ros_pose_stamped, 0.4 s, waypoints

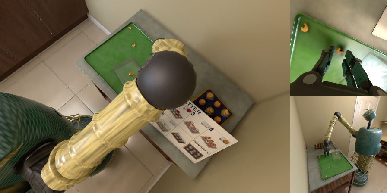R 732 -183 43, 1 0 -100, -100 -2 -1, 34. Base. Camera 327 -379 930, 25 15 -96, 63 -78 4
pose: {position: {x: 0.7317, y: -0.1833, z: 0.0425}, orientation: {x: -0.714, y: 0.700, z: -0.004, w: 0.004}}
gripper: {position: 0.0340}
base: {forward: 0.0000, left: 0.0000, turn_left: 0.000}

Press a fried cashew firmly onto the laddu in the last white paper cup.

pose: {position: {x: 0.7305, y: -0.1813, z: 0.0242}, orientation: {x: -0.711, y: 0.704, z: -0.004, w: 0.004}}
gripper: {position: 0.0346}
